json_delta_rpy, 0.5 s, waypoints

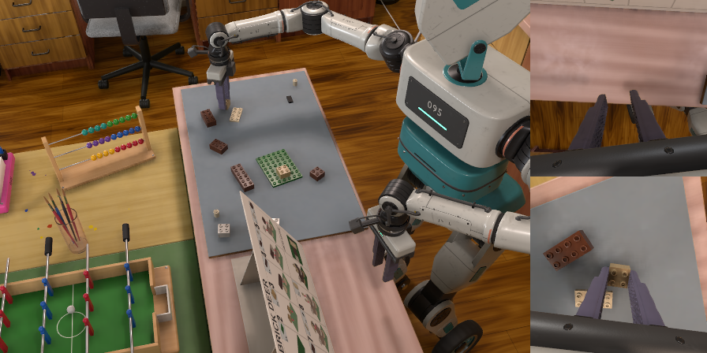R 397 -653 851, 0 0 -100, -73 -68 0, 31. L 420 180 927, 0 0 -100, -16 -99 0, 37. Base. Camera 1040 728 2112, -34 -59 -73, -85 52 -3

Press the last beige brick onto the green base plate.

{"right": {"position": {"x": -0.6, "y": 7.7, "z": 17.0}, "rotation": {"roll": 0.0, "pitch": 0.0, "yaw": -1.2}, "grip": 0.00}}
